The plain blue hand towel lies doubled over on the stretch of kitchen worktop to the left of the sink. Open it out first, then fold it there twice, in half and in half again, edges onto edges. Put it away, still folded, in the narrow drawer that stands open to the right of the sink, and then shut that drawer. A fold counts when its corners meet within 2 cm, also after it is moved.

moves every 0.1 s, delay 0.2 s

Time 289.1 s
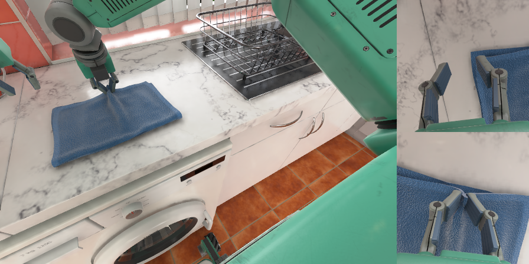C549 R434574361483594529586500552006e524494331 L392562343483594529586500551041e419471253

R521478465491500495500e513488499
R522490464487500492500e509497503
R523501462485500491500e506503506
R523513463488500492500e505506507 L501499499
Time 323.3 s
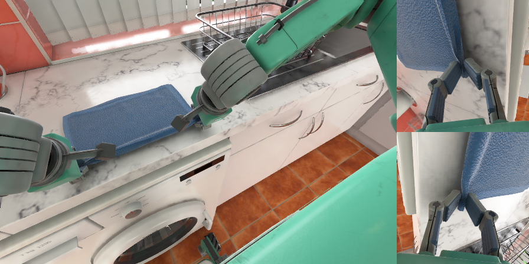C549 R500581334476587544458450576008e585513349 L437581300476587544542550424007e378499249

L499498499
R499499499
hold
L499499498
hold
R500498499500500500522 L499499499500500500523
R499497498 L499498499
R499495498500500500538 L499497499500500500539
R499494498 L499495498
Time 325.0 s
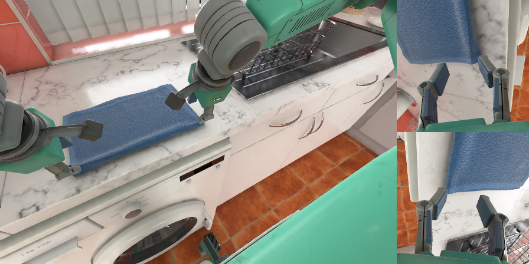C549 R500570335482593533455462581047e587506347 L436570300481592533545538419046e376494243

R486475524487500493500 L486477524487500493500
R491486513492500496500 L492487514492500496500
L497494504
R500498498
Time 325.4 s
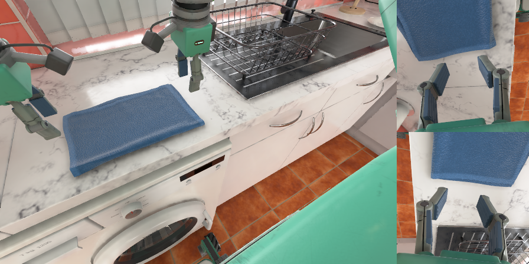C549 R494555346494599510452489587046e581503347 L430556311495599510548511413046e376495243

L500498497501500500500
R500499498501501500500 L500499500501499500500
R498500494500507501500 L501500509500493499500
R495501487500514504500 L502501518500485499500
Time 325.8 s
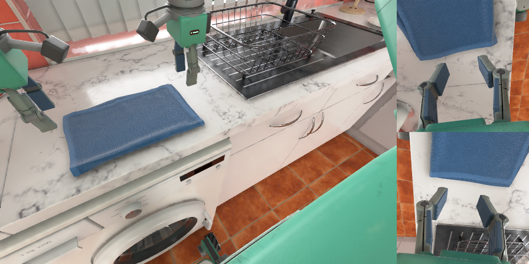C549 R493555347495599509452490587046e580503347 L430555312495599509548510413046e376495243

R493503481500521506500 L503502527499477499500e518503522
R492504477500526507500 L504503533500473499500e522504526
R491504475500528507500e492495499 L505503536500470498500e524506528
R490503474500529508500e490494499 L504503537500470498500
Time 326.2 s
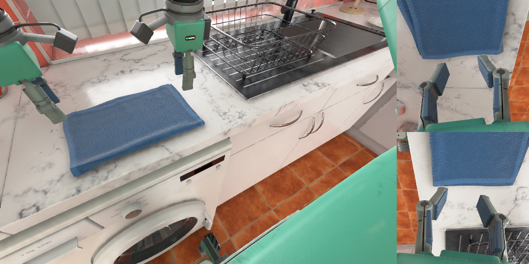C549 R492556343492599510469488594046e580501346 L431556319495600508564509424046e380495248

R489503474500529508500e488493498 L504503536500470498500
R489504475499529508500e486492498 L506504535500470498500
R486507478499529508500e481492498 L508507531500469498500
R483509481500529508500e476493498 L511510528501469498500
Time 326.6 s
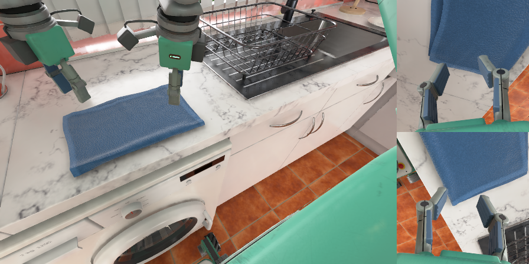C549 R487558331486598516515486598046e575497345 L433558336495600504592506462046e394498262

R479513483500529508500e471495498 L514514523501470498500
R476515485500529508500e467496498 L516517519500470498500
R476516487499529508500e464498497 L518518517500470498500
R476517488499528508500e464500497 L518519516500470498500
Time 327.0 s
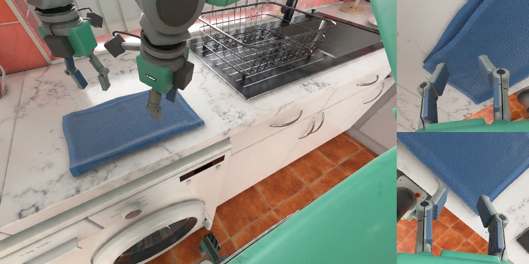C549 R480563324483596522554491583046e563494343 L438563348497600501600503504046e405503270

R478520489500526507500e465504498 L517521515501473498500
R482523490500521506500 L514525512501477498500
R489527493500513504500 L508528507500486499500
R495527496 L503528502
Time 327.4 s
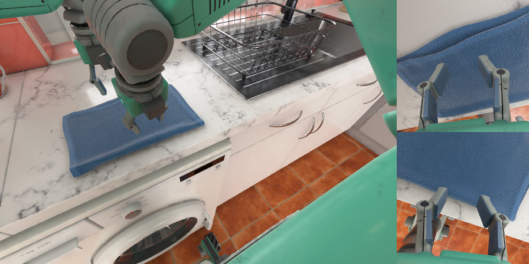C549 R471570320483595528580497560046e552494342 L444571354499600500592501540046e412508275

R499521498 L501521499
R500513499500500500500e496512504 L500512498
R500504499 L499504498
hold
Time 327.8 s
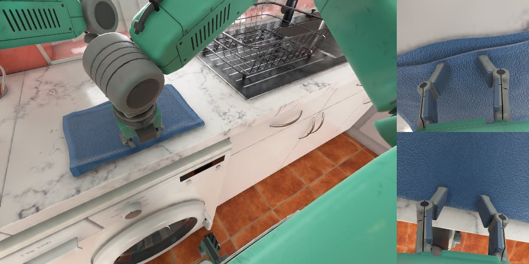C549 R468581319483594530586500551047e544497342 L446582356500600499586500551046e415514278

R500502499
hold
R500502499500500500490 L499503498500500500490
R500502499500500500490 L499503498500500500490
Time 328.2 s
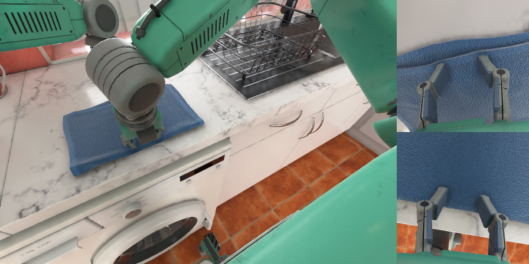C549 R468582319483594530586500551046e544499343 L446582357500600500586500551046e415514278

R500502499500500499490 L499503498500500500490
hold
R500502499499500499490 L499503498500501500490
R500502499499500500490 L499503498500501500490
R500502499500500500490 L500503498500500500490
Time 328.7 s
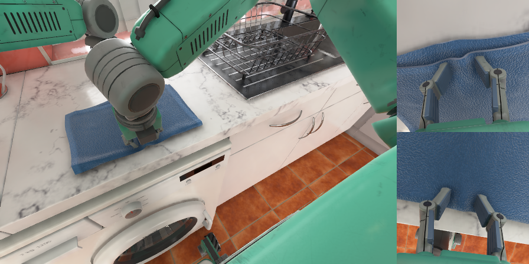C549 R468582319483594530586500550037e544499343 L446582357500600501586500551037e415514278

R500502499500500499490
L499503499499500500490
R501502500500500499490 L499503499499501500490
R501502500500500500490 L499503499500501500491
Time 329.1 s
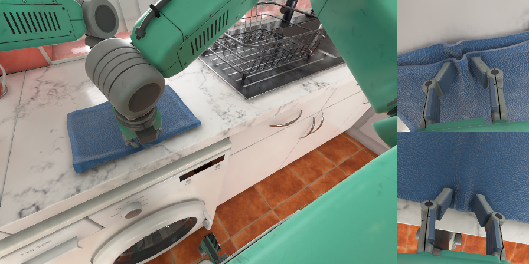C549 R468582319483594530586500550028e544498343 L446582357500600501586500551023e415514278

R500502499500500500491 L499503498500500500491
R500502499500500500491 L499503498500500500494
R500502499500499499494 L499503498500500500494
R501502499500499499494 L499502499500501500495
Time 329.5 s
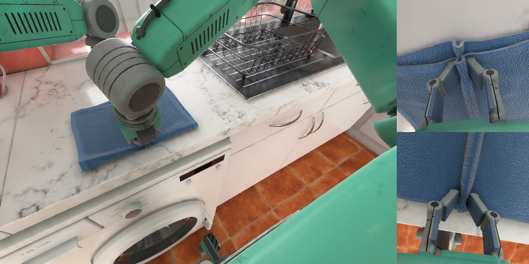C549 R468582319482594530586500550012e544498343 L446582357500600500586500551010e415514278

R501502499500500499495 L499503499500500500495
R501500499500500499495 L499501499500500500495
R502491500499500499495 L500492499
R503480501 L502481500
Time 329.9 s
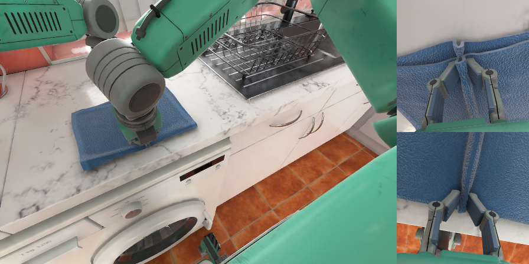C549 R468582319482594530586500551009e544498343 L446582357500600501586500551010e415514278

R506466502500500499500e516486497 L505466502500500499500e509492501
R509456502501501499500e519483495 L509455503501501499500e512490501
R511453504502501498500e520481494 L512452504501501498500
R513454505502501496500e518481492 L514453506502501497500
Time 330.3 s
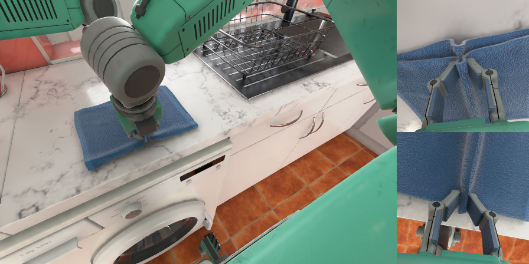C549 R470573320483594529586499551009e550492341 L448573357501600500586499551010e418510277

R514454506503501495500e517481491 L514455507502501496500
R511456505503501495500e513483490 L513456506503501495500
R501463499504501493500e496482487 L502463500504501493500
R489475492505501491500e475484484 L490474493505501491500
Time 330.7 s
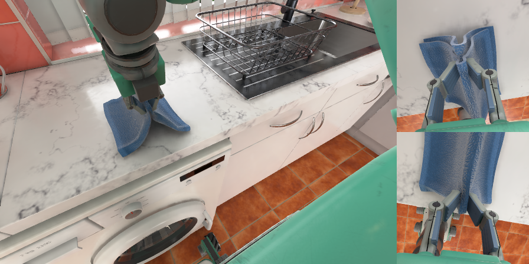C549 R475554323488594533587494549009e558484337 L454555360505600502587494549010e426505277

R474493484506501490500e454490483 L473493485506501490500
R464510479506500490500e443498482 L463510480506500490500
R462521478505500491500e442505483 L461521478505500491500
R465526479504500493500e446511483 L464526479504500492500
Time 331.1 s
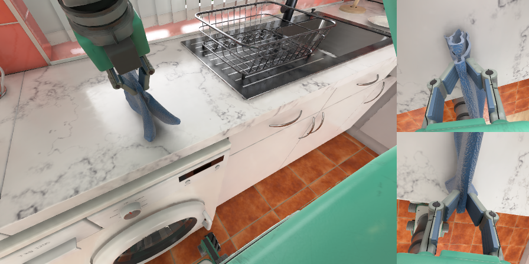C549 R471546320498593538586483548009e547480332 L450547358515599508586483548010e414501273

R471531482503500495500e453516486 L469531481503500494500
R474535484502500497500e457520488 L473535483502500496500
R476536485502500498500e460522489 L475537485501500497500
R476537485501500498500e461524488 L475538485501500497500
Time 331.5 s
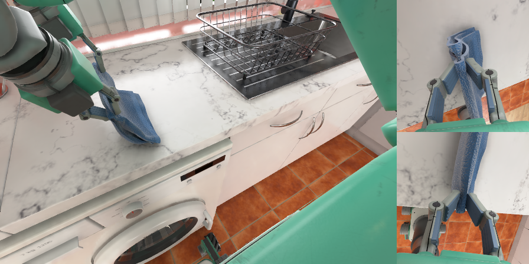C549 R458556313508590543583470546009e527483325 L437557351525596514584471546010e393504264

R475536485501500498500e462526486 L474536484502500497500
R474534484501500499500e465526484 L473532484
R478526486e472522486 L477525486
R484516489500500500523e481516490 L484515490500500499523
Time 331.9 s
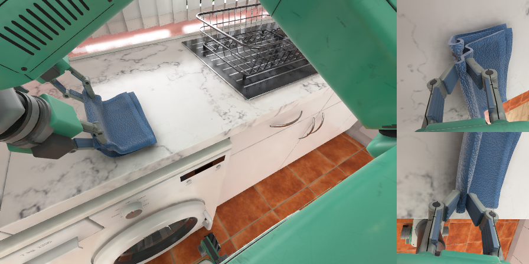C549 R445573306512588545582466545009e507494317 L424574344530594516582466545010e378513255

R493507495e490509495 L493506495500500500500
Re497505500
hold
hold
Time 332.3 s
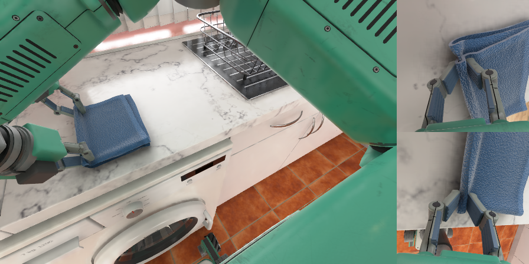C548 R440579303513588546582465545009e503498314 L418580341531594517582465545010e375515253

hold
hold
hold
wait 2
R502499500 L503498500
